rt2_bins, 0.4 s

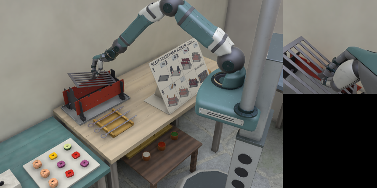R 743 73 203, 17 33 -93, 93 -36 5, 6, tips 15 34 124, 22 54 125, 4 54 125. Base. Camera -146 1130 1042, 40 -70 -59, -88 -48 -2

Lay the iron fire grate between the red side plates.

0 132 128 107 124 139 132 255 128 128 128 128 128 128 128 128 128 128 128 128
